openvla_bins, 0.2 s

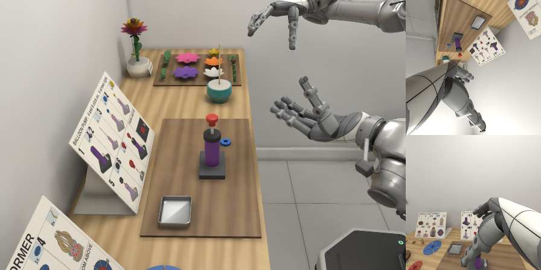R 199 -278 1178, -33 93 -17, -94 -34 -2, 104, tips 9 -10 133, 25 112 135, 7 113 135, -11 113 131. L 169 -71 805, -74 -67 5, 19 -28 -94, 104, tips 9 10 133, 25 -112 135, 6 -113 135, -11 -113 131. Base. Camera 906, -2 -82 -58

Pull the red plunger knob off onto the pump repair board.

128 128 128 128 128 128 255 128 128 128 128 128 128 128 128 128 128 128 128 111 113 139 229 172 95 255 128 128 128 128 128 128 128 128 128 128 128 128 128 128 128
